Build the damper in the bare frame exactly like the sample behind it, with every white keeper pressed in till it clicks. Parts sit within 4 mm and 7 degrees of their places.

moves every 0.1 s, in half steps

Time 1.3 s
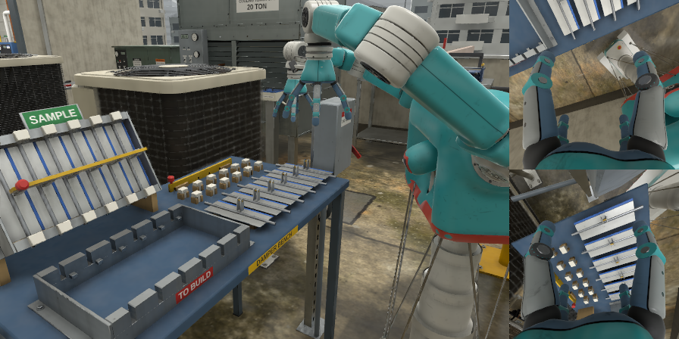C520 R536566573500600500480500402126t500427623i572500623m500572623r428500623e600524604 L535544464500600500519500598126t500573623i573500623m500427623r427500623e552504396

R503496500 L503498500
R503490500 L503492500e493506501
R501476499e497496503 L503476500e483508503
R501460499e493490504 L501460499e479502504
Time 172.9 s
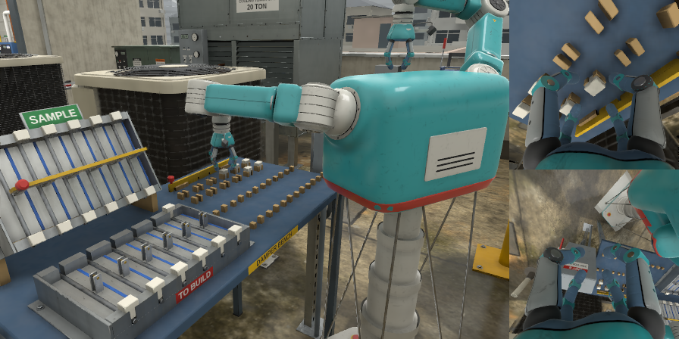C520 R617524559500600500409500458040t500473623i526500623m500526623r474500623e688484568 L470611567500600500443500418060t500536623i536500623m500463623r464500623e465538497

L500506497
hold
hold
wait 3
L500494497
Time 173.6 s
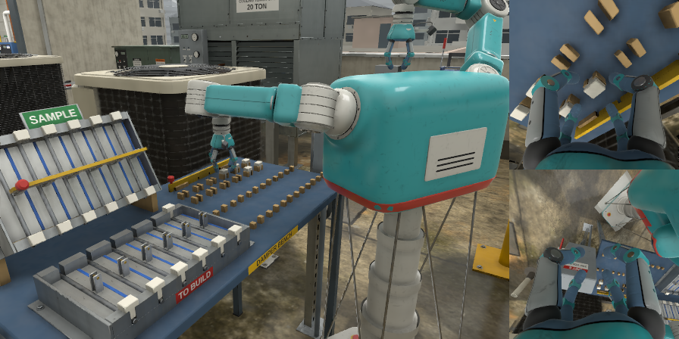C520 R617524559500600500409500458040t500473623i526500623m500526623r474500623e688484568 L470612567500600500443500418060t500536623i536500623m500463623r464500623e465539497

hold
L501496499
hold
hold
L501508496t500492500i491500500m500508500r508500500
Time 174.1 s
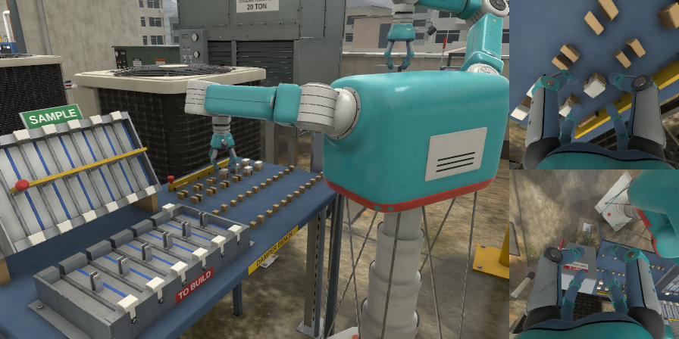C520 R617524559500600500409500458040t500473623i526500623m500526623r474500623e688484568 L470612567500600500443500418060t500536623i536500623m500463623r464500623e465538497

L500516494t500488500i488500500m500511500r512500500
L500512494t500488500i487500500m500511500r512500500
L500502497t500488500i487500500m500511500r512500500
Lt500488500i487500500m500511500r512500500
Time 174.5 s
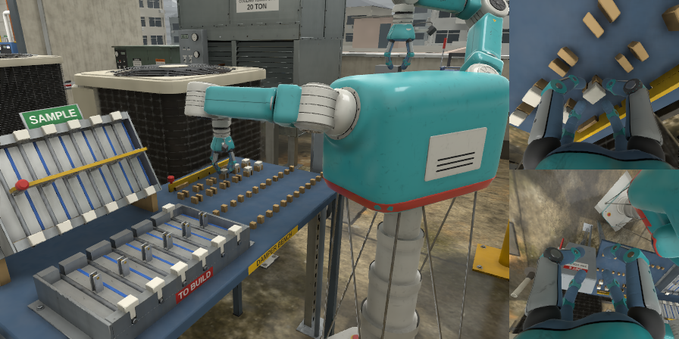C520 R617524559500600500409500458040t500473623i526500623m500526623r474500623e688484568 L470614566500600500443500418038t500524623i525500624m500473623r475500623e465540497

Lt500490500i494500499m500512500r511500500
Lt500495500i493500499m500507500r506500500
Lt500498499i497500499m500503499r502500499
Lt500482489i476500486m500525485r523500485
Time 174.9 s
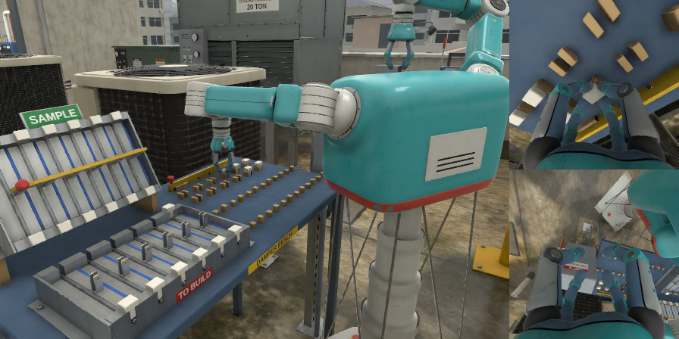C520 R617524559500600500409500458040t500473623i526500623m500526623r474500623e688484568 L470614566500600500443500418025t500517624i516500624m500479625r483500624e465540497

L500496500t500470478i462500468m500540467r538500467
L500474500t500465470i458500456m500545455r543500456
L500448497t500470476i462500465m500541464r538500466
L501420493t500472479i464500469m500539468r536500470
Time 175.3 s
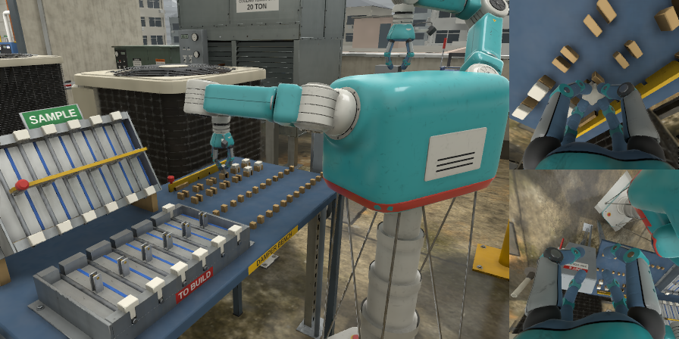C520 R617524560500600500409500458040t500473623i526500623m500526623r474500623e688484568 L470611566500600500443500418021t500515623i513500622m500481623r485500622e464537496

L500408483
L491418455
L484440425
L480468404
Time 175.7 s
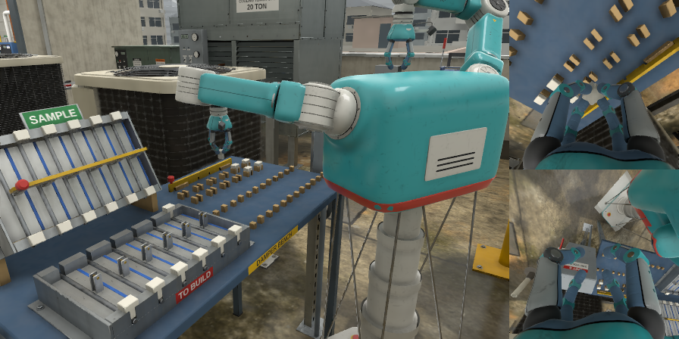C520 R617524560500600500409500458040t500473623i526500623m500526623r474500623e688484568 L468593557500600500443500418021t500515623i514500622m500481623r485500622e460528485

L480488395
L480498395e483478398
L480498395e491476401
L478498394
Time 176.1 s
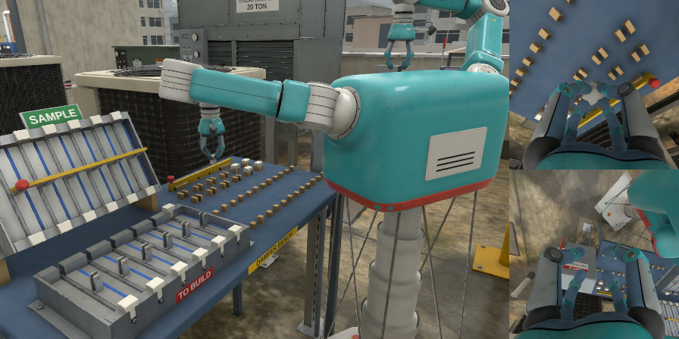C520 R617524559500600500409500458040t500473623i526500623m500526623r474500623e688484568 L463591534500600500443500418021t500515623i514500622m500481623r485500622e456523463

L478498394
L477498395
L476498397
L473498397
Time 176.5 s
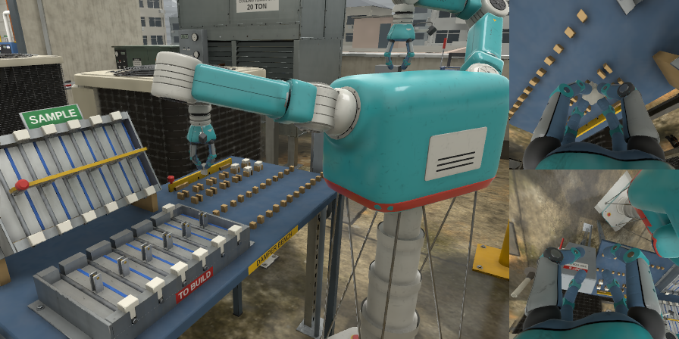C520 R617524559500600500409500458040t500473623i526500623m500526623r474500623e688484568 L458591511500600500443500418021t500515623i514500622m500481623r485500622e459519441

L470498397
L466498398
L461498400
L454498404
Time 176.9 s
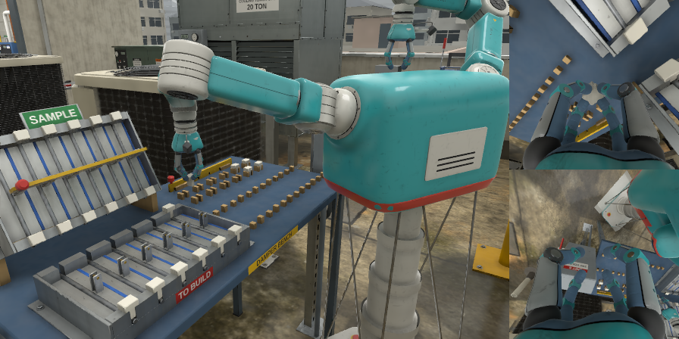C520 R617524559500600500409500458040t500473623i526500623m500526623r474500623e688484568 L452591491500600500443500418021t500515622i514500622m500481623r485500622e468514422

L450498405e541490442
L446498407e537492452
L442498411
L444504417
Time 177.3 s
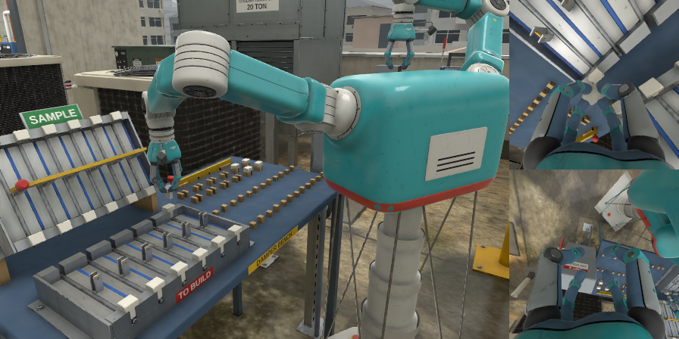C520 R617523559500600500409500458040t500473623i526500623m500526623r474500623e688484568 L439591468501600500443500418021t500515622i514500622m500481623r485500622e476511412

L450510425
L467522451
L486530477m500540467r536500471
L496520493
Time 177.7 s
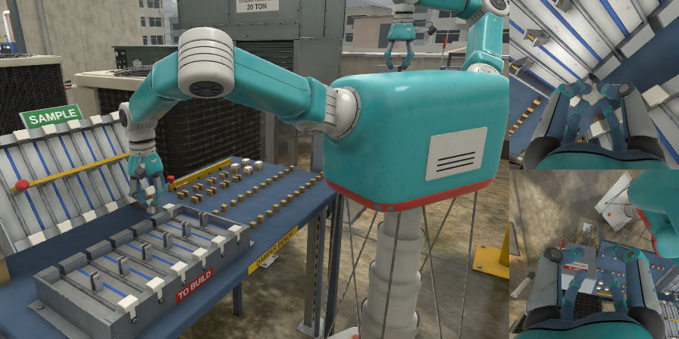C520 R617524559500600500409500458040t500473623i526500623m500526623r474500623e688484568 L432595457501600500443500418021t500515623i514500622m500481623r485500622e478511411

hold
L501498501
hold
hold
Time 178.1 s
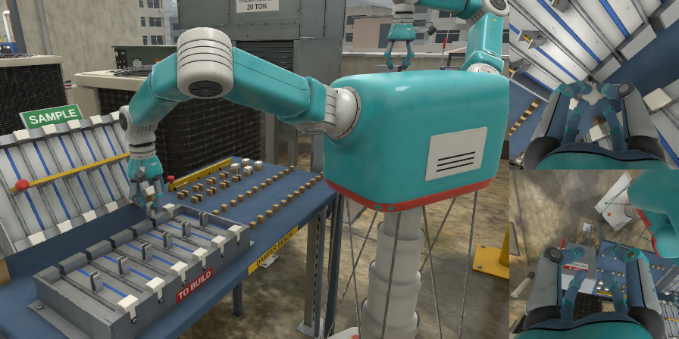C520 R617524559500600500409500458040t500473623i526500623m500526623r474500623e688484568 L432597457500600500443500418021t500515623i514500622m500481623r485500622e477511411

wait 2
L501498501
L501498501501500501500
L500498500
L499498499500500500500
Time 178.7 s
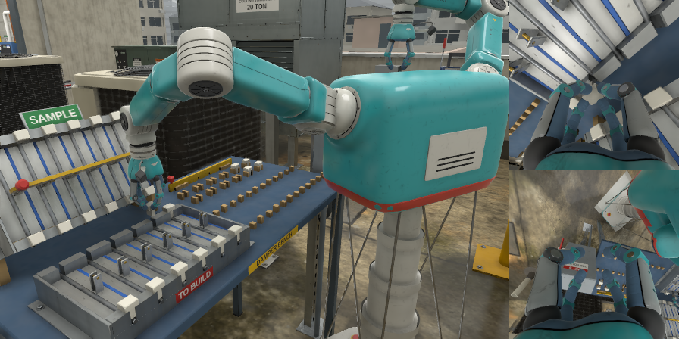C520 R617524559500600500409500458040t500473623i526500623m500526623r474500623e688484568 L432597457500600500443500418021t500515623i514500622m500481623r485500622e477511411

hold
L500502497
L500508494497500500500
L500514494
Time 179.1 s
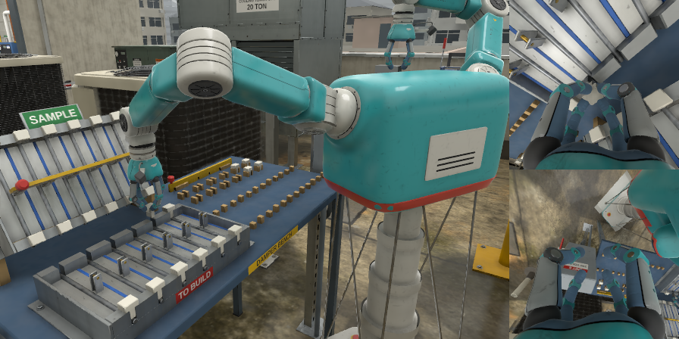C520 R617524559500600500409500458040t500473623i526500623m500526623r474500623e688484568 L432598457500600499443499418021t500515623i514500622m500481623r485500622e477511411

L501518496
L500520497
L501524499
L499526499
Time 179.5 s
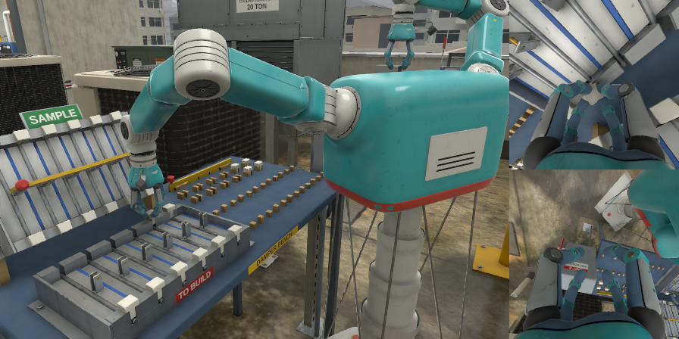C520 R618524559500600500409500458040t500473623i526500623m500526623r474500623e688484568 L432603456500600499443499418021t500515623i514500622m500481623r485500622e475511413

L499528499i464500470m499540466
L501526499t500470478i463500467m499541463r537500469
L499526499t500468473i459500459m500543460r541500459
L499516499t500465469i458500453m500545454r543500453
